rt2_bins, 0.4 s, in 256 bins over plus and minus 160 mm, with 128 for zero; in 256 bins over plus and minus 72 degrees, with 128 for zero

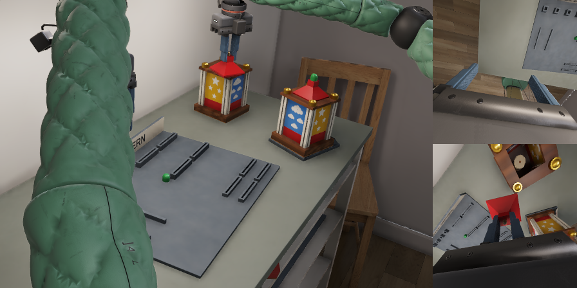R 877 -367 232, 0 1 -100, -41 -91 -1, 21. L 687 362 340, 0 0 -100, 0 -100 0, 110. Base. Camera 216 852 709, 42 -77 -48, -85 -52 8

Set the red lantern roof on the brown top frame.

0 163 67 139 128 128 149 216 128 128 128 128 128 128 0 128 128 128
